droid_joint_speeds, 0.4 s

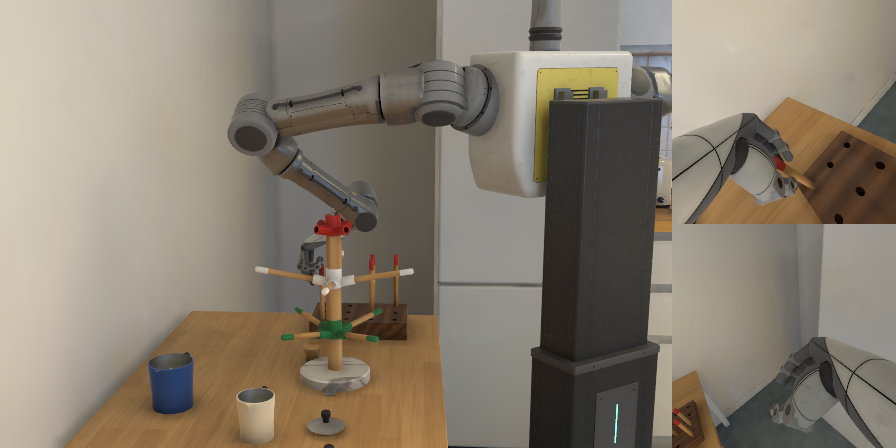R joints -28 86 30 111 -64 48 -160, 465 -400 488, 5 64 -77, 100 -9 -1, 30, tips 15 28 134, 25 73 136, 7 74 135, -11 43 72. L joints 65 61 -116 128 20 -84 147, 494 288 146, 0 0 -100, -77 -64 0, 22, tips 15 -31 134, 26 -69 135, 7 -70 135, -11 -43 71. Torso joints 903. Base. Camera -1131 1135 647, 86 -47 -19, -48 -88 -2

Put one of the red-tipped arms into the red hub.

[0.00, 0.00, 0.00, 0.00, 0.00, 0.00, 0.00, 0.71, 0.000, 0.000, 0.000, 0.000, 0.000, 0.000, 0.000, 0.000, 0.000, 0.000, 0.000, 0.000, 0.00, 0.00, 0.00, 0.00, 0.00, 0.00, 0.00, 0.89, 0.002, -0.013, 0.000, 0.000, 0.015, 0.001, 0.000, 0.015, 0.000, 0.000, 0.000, 0.000, 0.000, 0.000, 0.000, 0.000]
